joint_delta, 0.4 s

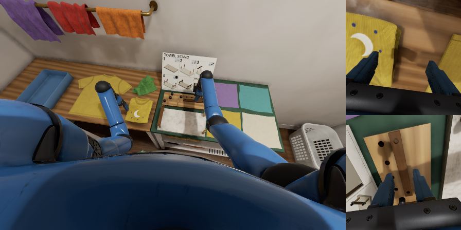R joints -10 35 60 5 -94 -80, 628 -100 74, -1 10 -100, -100 0 1, 38. L joints 31 13 101 0 -113 -31, 439 435 106, 0 0 -100, 0 100 0, 94. Torso joints 719. Base. Head 8 64. Camera 92 8 824, 43 6 -90, 14 -99 0

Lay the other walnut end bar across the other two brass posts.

R504503451501548483500 B500500500
